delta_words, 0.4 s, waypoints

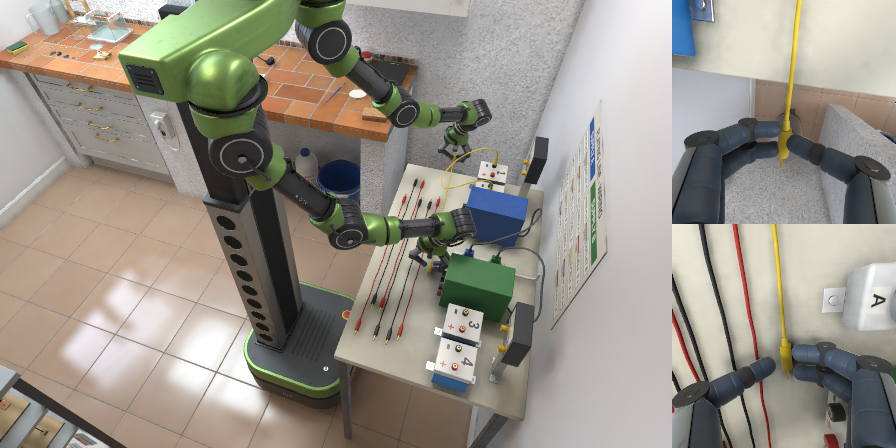R 254 1164 811, 5 100 -2, 95 -5 -30, 16, tips 0 -17 130, 12 16 130, -12 16 131. L 423 1160 1319, 9 99 -3, -94 10 32, 5, tips 0 11 126, 12 -11 130, -12 -11 130. Base. Camera 1180, -3 76 65, 100 4 0

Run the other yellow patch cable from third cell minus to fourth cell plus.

R right 2 down 20 near 1 tipaway 1 tipleft 3 close 1t500499499i500500500m500500500 L right 0 close 5t500488492i500513493m500513492 B500500500
